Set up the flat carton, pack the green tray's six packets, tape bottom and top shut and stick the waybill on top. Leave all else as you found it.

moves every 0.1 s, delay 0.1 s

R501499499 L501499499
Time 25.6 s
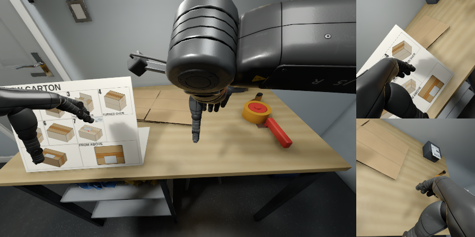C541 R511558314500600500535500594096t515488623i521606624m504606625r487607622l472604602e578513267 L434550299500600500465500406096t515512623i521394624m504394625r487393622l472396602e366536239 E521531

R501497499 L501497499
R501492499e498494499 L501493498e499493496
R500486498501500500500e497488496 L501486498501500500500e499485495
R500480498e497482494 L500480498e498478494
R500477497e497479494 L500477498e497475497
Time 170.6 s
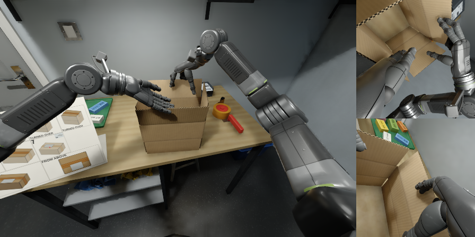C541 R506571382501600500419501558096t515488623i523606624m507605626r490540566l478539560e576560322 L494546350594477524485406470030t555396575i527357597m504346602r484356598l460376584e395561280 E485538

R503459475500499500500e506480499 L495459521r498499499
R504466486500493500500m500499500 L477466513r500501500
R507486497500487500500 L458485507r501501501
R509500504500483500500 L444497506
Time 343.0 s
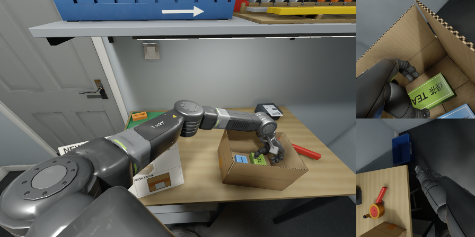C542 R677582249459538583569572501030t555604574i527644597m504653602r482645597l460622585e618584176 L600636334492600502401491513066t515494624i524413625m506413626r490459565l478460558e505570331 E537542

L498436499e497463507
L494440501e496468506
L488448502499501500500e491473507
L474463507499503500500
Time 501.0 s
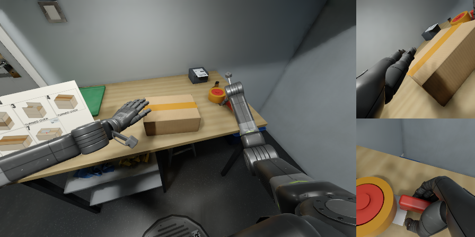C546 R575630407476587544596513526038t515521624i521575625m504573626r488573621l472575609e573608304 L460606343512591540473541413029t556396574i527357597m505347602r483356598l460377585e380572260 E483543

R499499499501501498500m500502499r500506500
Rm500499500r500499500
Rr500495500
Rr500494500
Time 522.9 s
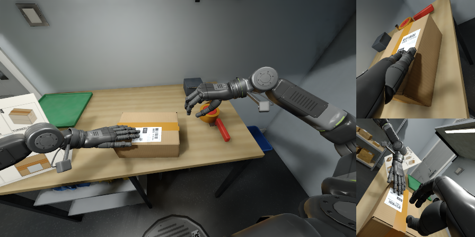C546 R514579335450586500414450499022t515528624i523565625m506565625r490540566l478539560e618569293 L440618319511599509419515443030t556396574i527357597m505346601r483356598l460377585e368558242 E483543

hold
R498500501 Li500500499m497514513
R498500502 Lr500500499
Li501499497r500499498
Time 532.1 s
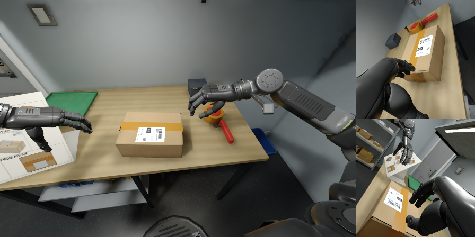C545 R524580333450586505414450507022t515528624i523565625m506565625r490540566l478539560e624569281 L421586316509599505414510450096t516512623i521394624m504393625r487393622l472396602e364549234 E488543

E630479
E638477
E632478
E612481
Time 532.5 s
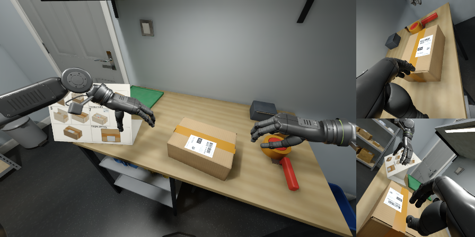C540 R574582304460586530430450551022t515528624i523565625m506565625r490540566l478539560e633571209 L477588342510599500401510502096t516512623i521394624m504393625r487393622l472396602e385551302 E519537

E579487
hold
hold
hold
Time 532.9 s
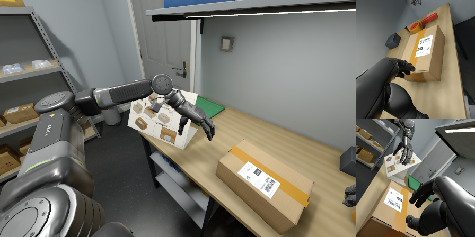C536 R594583276471586541450450571022t515528624i523565625m506565625r490540566l478539560e620572166 L515589343510599496406510533096t516512623i521394624m504393625r487393622l472396602e415552334 E538534

hold
hold
hold
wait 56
L496485496500492501500
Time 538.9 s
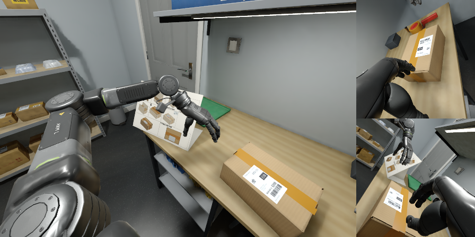C536 R595583274472586542451450572022t515528624i523565625m506565625r490540566l478539560e619572164 L517589343510599496407510535096t516512623i521394624m504393625r487393622l472396602e417552336 E539534

L492470492500484502500
L489460489501479503500
L488461488500479503500
L489461489500479503500
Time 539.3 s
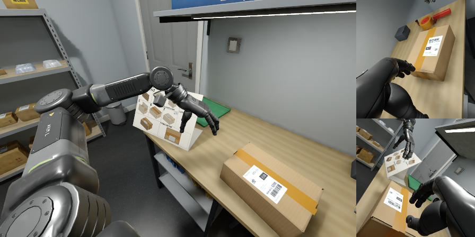C536 R595583274472586542451450572022t515528624i523565625m506565625r490540566l478539560e619572164 L514578340507600499401507515096t516512623i521394624m504393625r487393622l472396602e414550333 E539534

L490462491500479503500e495487495
L491464495500479503500e500484497
L492467500500480504500t499497501i500503501m500504500r500503500l500502501
L494473512499480504500
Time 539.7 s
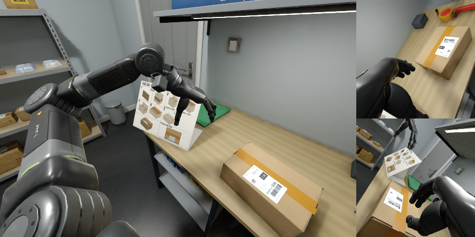C536 R595583274472586542451450572022t515528624i523565625m506565625r490540566l478539560e619572164 L510563337503600500401503484096t515511623i521395624m504394625r487394622l472397603e412544331 E539534

L496480525499481503500t500493501i500507501
L499489542499483502500i500506501m500506500r500504500l500501501
L501495555499484502500t500490502i500506502m500503501r500508500l500505503
L502499562499483503500t500498500i500503500m500502500r500501500l500499500
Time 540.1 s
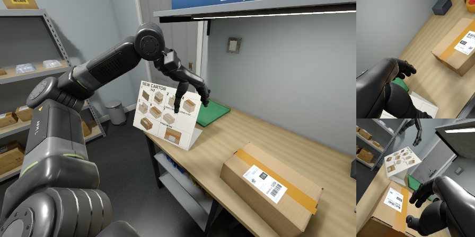C536 R595583274472586542451450572022t515528624i523565625m506565625r490540566l478539560e619572164 L509557349500600499407500463089t515505624i521402625m504399625r487398622l472398604e415541333 E539534

L503500563499483503500t500496500i500506500m500506500r500504500l500502501
L503500563499484502500t500495499i500508499m500511500r500508500l500505502e521492509
L503500563499484502500t500493500i500502500m500503500r500507500l500506503e524490509
L502500563500484502500t500478500i500509501m500505500r500507500l500506503
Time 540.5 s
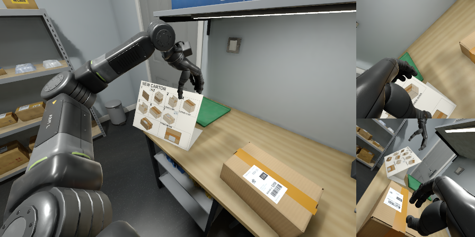C536 R595583274472587542451450572022t515528624i523565625m506565625r490540566l478539560e619572164 L509557373497600496418496443075t515498624i521409625m504408625r487406622l472405607e422539336 E539534

L504501563500483502500t500498500i500504500m500503500r500502500
L507505559500484502500t500498500i500509500m500510500r500506500l500507501
L513511554500484502500t500501499i500497499m500503500r500505500l500504501
L522522546500484502500t501485499i500502500m500502500
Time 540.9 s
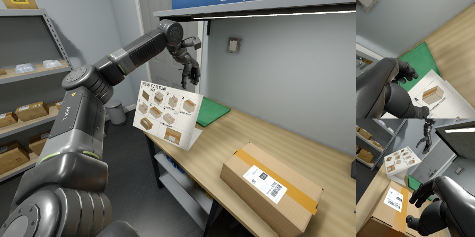C536 R595583274472587542451450572022t515528624i523565625m506565625r490540566l478539560e619572164 L512559400495600493435492424060t515490625i521416626m504414625r487413622l472413609e439535341 E539534

L528528537500485502500t500501500m500502500r500501500l500502500e547501508
L521522522500491501500t500501500i500504500m500505500r500505500l500505500e531502504
L509509508i500504500l500504500e512500501
L500501500501499500500t500493499i500502500m500501500
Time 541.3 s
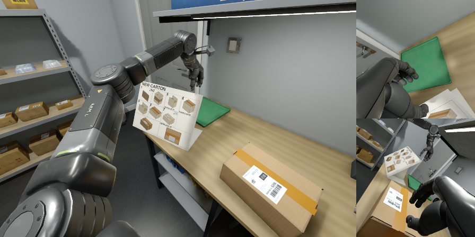C536 R595584274472587542451450572022t515528624i523565625m506565625r490540566l478539560e618572163 L519567410495599491446490416055t515487625i521417626m504417625r487416622l472416609e451536343 E539534

Lt501479497i500509499m500503499
Lt500496500i500503500m500502500
L499505496497500502500t499503501i500503500m500505500r500504500l500504500
L495515489491500506500m500501500
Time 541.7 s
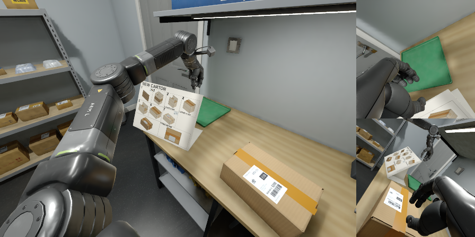C536 R595583274472587542451450572022t515528624i523565625m506565625r490540566l478539560e619572164 L520568409494599491447489416042t515478624i521423625m504420625r488420622l472418609e452536343 E539534

L492523485487500508500i500501500m500504500
L491526485485500509500
L494520490488500508500
L497510494
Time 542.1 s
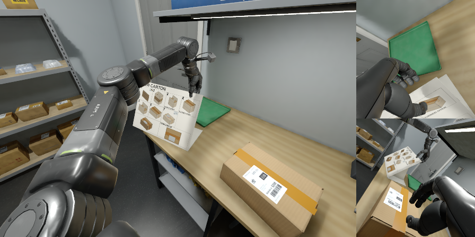C536 R595583274472587542451450572022t515528624i523565625m506565625r490540566l478539560e618572164 L517576404484595475449470419043t515482625i521424626m504424625r488423622l472421609e455537344 E539534

hold
L499498499500500500500
Lt500495500i500505500m500505500r500506500l500504500
hold
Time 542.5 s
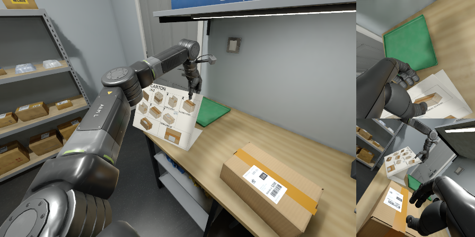C536 R595583274472586542451450572022t515528624i523565625m506565625r490540566l478539560e618572164 L516578403481594472450466420042t515482625i521425626m504425625r488424622l472422609e458538344 E539534

Lt500495500i500505500m500505500r500506500l500504500
Lt500495500i500506500m500505500r500506500l500505500
L499499499t500495500i500505500m500505500r500506500
Lt500495500i500506500m500505500r500506500l500505500
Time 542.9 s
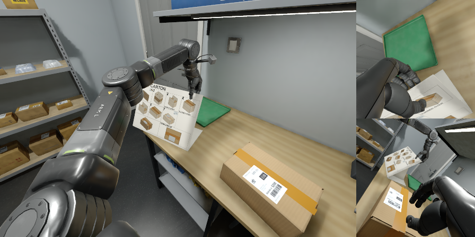C536 R595583274472587542451450572022t515528624i523565625m506565625r490540566l478539560e618572163 L516578403481594472450466421028t515475625i521432626m504432625r488432622l472428609e458538344 E539534

Lt500494500i500506500m500505500r500506500l500505500
Lt500494500i500506500m499505500r500506500l500505500
Lt500495500i500506500m499505500r500506500l500506500
Lt500494500i500506500m500505500r500506500l501506500
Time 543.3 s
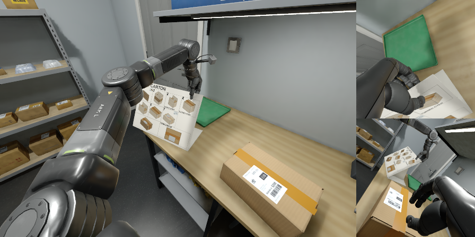C536 R595583274472587542451450572022t515528624i523565625m506565625r490540566l478539560e618572163 L516578403481594472450466420015t515468625i521439626m504438625r488440622l472434609e457538344 E539534

Lt500494500i500506500m500505500r500506500l501506500
Lt500494500i500506500m500505500r500506499l500506500
Lt500494500i500506500m500505500r500506499l500506500
Lt500499499i500505499m500505500l500506500
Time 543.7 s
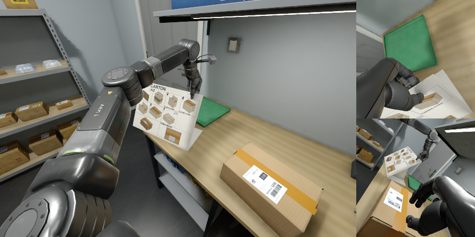C536 R595583274472586542451450572022t515528624i523565625m506565625r490540566l478539560e618572164 L516578403481594472450466420003t515463625i521446626m504444625r487446622l472442609e457538344 E539534

Lt500499499m500505500r500501500l500505500
Lt502482493i499509496m500503498r501502499l500507500
Lt504467486i499515494m501505496r501504498
Lt506457476i498520490m501508494r501505498l501503499
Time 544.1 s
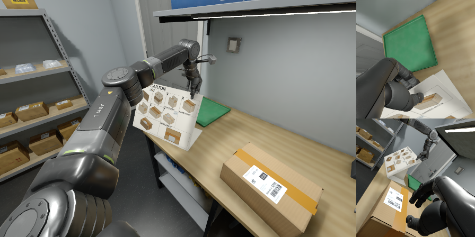C536 R595583274472587542451450572022t515528624i523565625m506565625r490540566l478539560e618572163 L516578403481594472450466421000t515462625i522449625m504448624r488447622l471447610e457538344 E539534

Lt506459477l502505498
Li495520489
Lt505461478i497521489l502505498
Lr500505498l503505498
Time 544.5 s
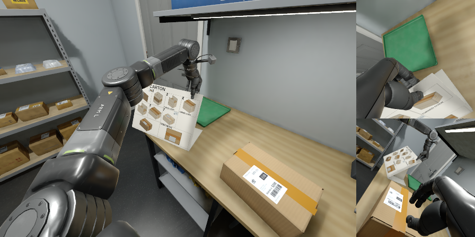C536 R595583274472587542451450572022t515528624i523565625m506565625r490540566l478539560e618572163 L516578403481594471449466421000t515460624i522448625m504448624r488448622l471447610e458538344 E539534

L500498498
hold
hold
Li498522489m500508496r501506497
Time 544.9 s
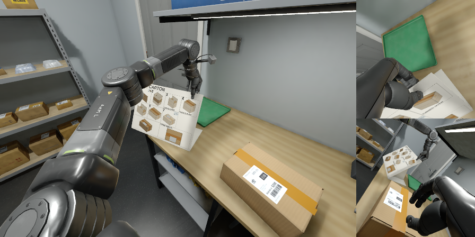C536 R595583274472587542451450572022t515528624i523565625m506565625r490540566l478539560e618572163 L516578403482594471449466421000t515460624i521448625m504448624r487448622l472448610e457538344 E539534

hold
L500498498
L505498493500500500500
L511498487500501500500
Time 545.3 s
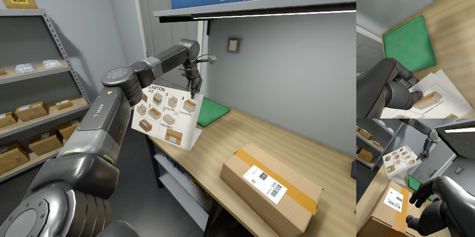C536 R595583274472587542451450572022t515528624i523565625m506565625r490540566l478539560e618572163 L517578402482594471449466421000t515460624i521448626m503448624r487448621l472448610e457538344 E539534

L517499479501503500500
L521499473501505501500
L523499470501505501500m502507496l504504498e501496499
L524498469500505501500e504494498
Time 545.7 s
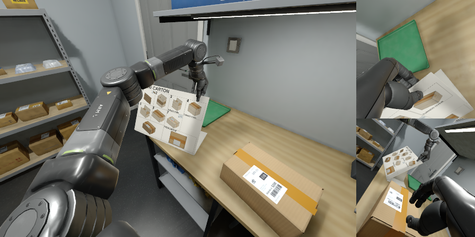C536 R595583274472587542451450572022t515528624i523565625m506565625r490540566l478539560e618572163 L525578393480594472445466424000t515460624i521448626m503448624r487449621l472448610e457538344 E539534

L524498469500505500500
L524499469500506500500l503503498
L523499470501506500500
L522499470501505500500
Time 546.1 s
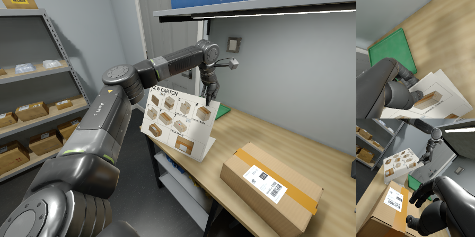C536 R595583274472587542451450572022t515528624i523565625m506565625r490540566l478539560e618572163 L534577381478594474439466429000t516460624i522448626m505448624r487449621l473448609e459537344 E539534

L522499470501505500500t504462479i497523488l502502499
L523499470500506500500
L521498473500505501500e513493497
L518498476500504501500e512493497
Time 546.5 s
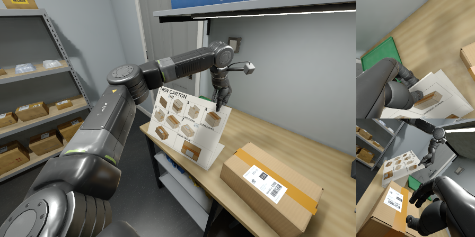C536 R595583274472587542451450572022t515528624i523565625m506565625r490540566l478539560e618572164 L543578370476594475434466434000t515460624i522448626m505448624r487449621l473447609e464536343 E539534

L514498481501503500500
L510500485501503500500
L505499491
hold
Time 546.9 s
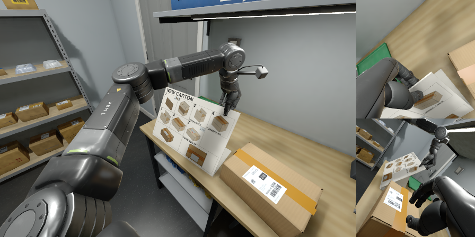C536 R595584274472586542451450572022t515528624i523565625m506565625r490540566l478539560e618572164 L548578364475594477431466436000t515460624i522448626m505448624r487449621l473447609e466535343 E539534

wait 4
L498499501
Lm500507497r502507497l501502499
hold
L498498500
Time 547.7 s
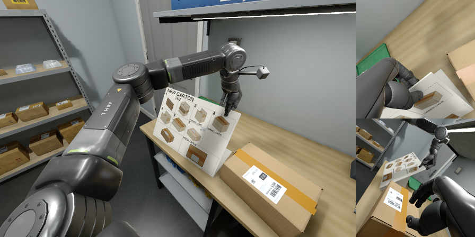C536 R595584274472586542451450572022t515528624i523565625m506565625r490540566l478539560e618572164 L548578364475594477431466436000t516459624i522448626m505448624r487448621l473447609e466535343 E539534

hold
hold
R499482500t500494500i500507500m500507500 Lt502480492i498512495m500504498r500503498l500501500
R499466500t500496500i500504500m500504500 L499497500501500499500t499500500i500501500m500501500r499500500l500499500
R499459500t500492500i500508500m500508500 L502488502505500495500t500501500i500499500m500499500r500499500
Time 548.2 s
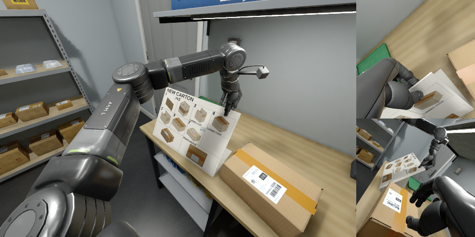C536 R595578274472586542451450572030t515524624i523570625m506570625r490540566l478539560e619571165 L547578364475594477431466436000t515461625i521447626m505447625r487448622l473447609e466535343 E539534

R498465499t500489500i500511500m500511500 L505478506510500490500t500501500i501498500m500498500r500498500l500498500
R498478499t500484500i500515500m500515500 L507470507513500487500t500501499i500498499m500497499r500498500l500497500
Rt500482500i500517500m500517500 L505468505512500487500t500501499i500498499r500497500l500497500
Rt500482500i500517500m500518500 L496468496508500491500t500507499i500492499m500492500r501491500l500494500
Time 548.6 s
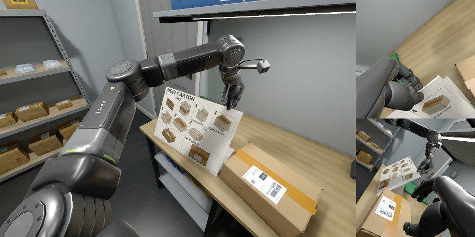C536 R595569274472587542451450572056t515512624i524583625m506582626r490540566l478539560e620570167 L550570367488599489428483433003t515462624i522445626m505445625r487446622l473445609e463534343 E539534

Rt501483500i500514500m500518499 L485469487505500495500t500503500i500496500m500496501r501495500
Rt501485499i500512500m500516500 L474477477502500498500t500507500i499493500m500491501r500492500l500492500e471490496
L466485470t500503500i499497500m499495500r500496500l500494500e465494496
Rt500495499i500506499 L461493466t500508500i499492500m499491500r500491500l500491500e461497495
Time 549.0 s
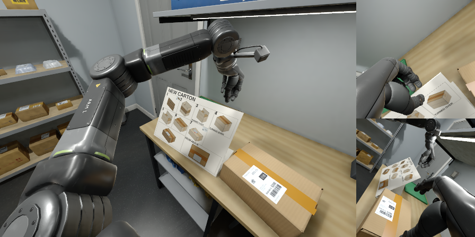C536 R595569274472586542452450572096t515489623i524603625m506606626r490540566l478539560e620570168 L542559360494600495427493432017t515469624i521437625m505436625r488437622l473436609e450529342 E539534

L459496465t500503500i500497500m499497500r500497500l500496500
L459498464t500507500i500493500m500493500r500493500l500493500
L460498464500500500500t500503500i500498500m500498500r500498500l500497500
L460497463t500508500i500493500m500492500r500493500l500492500
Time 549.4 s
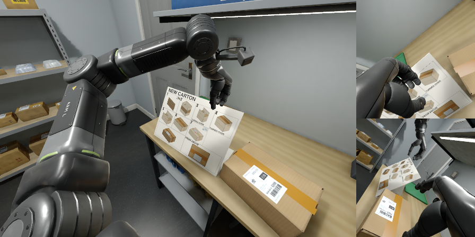C536 R595568274472586542451450572096t515488623i524605624m506607626r490540566l478539560e621570168 L527558346495600496427494432030t515475624i521431625m504429625r488430622l473429609e436530339 E539534

L461498465t500511500i500489500m500489500r500489500l500491500
L474499477t500516500i500484500m500484500r500487500l500484500
Lt500518500i500482500m500483500r500485500l500484499
Lt500518500i500482500m500482500r500482500l500484497
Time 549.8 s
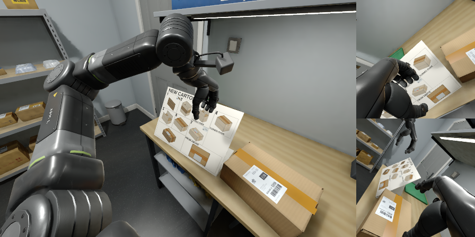C536 R595568274472586542451450571096t515487623i524605624m506607626r490540566l478539560e621570168 L517558337495600496427494432062t515491624i521415625m504413625r488417622l472412609e428532337 E539534

Lt500516501i500483500m500482500r500480500l500487495
L500499500t500516499i500488500m500486500r500483500l500488494
Li500493499l500492496
Li500496499l500495497
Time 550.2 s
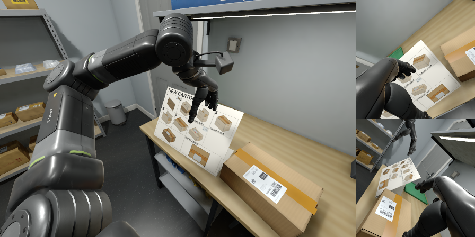C536 R595568274472586542451450572096t515487623i524605624m506607626r490540566l478539560e621570168 L517558337495600496427493432096t515511623i521397625m504395626r488395622l472397603e427532337 E539534

R499498498 Lr500499499
hold
hold
Lr500499500
hold
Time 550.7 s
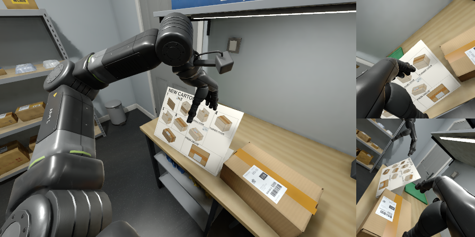C536 R595568274472586542451450572096t515487623i524605624m506607626r490540566l478539560e620570168 L517557337495600496427493432096t515512623i521396625m504394626r488393621l473397603e427532337 E539534

hold
E491502
E467508
E435517
E406524
E392528
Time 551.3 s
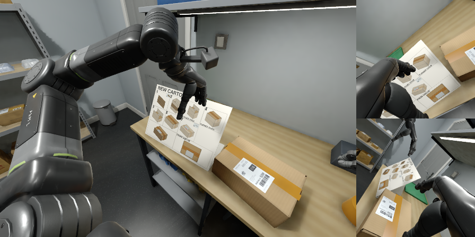C539 R587567289466586537440450563096t515487623i524605624m506607626r490540566l478539560e629569189 L499556338495600495439493421096t515512623i521396625m504394626r488393621l473397603e411531324 E530536

E398526
E423520
hold
hold
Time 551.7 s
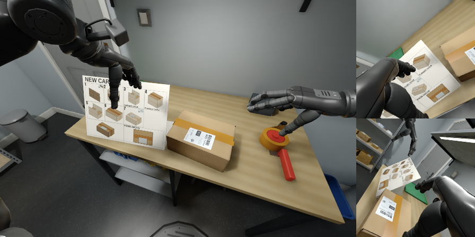C545 R555565320454586520420450534096t515487623i524605624m506607626r490540566l478539560e634566244 L455554330498600493476493403096t515512623i521396625m504394626r488393621l473397603e380529282 E506542

hold
hold
hold
hold
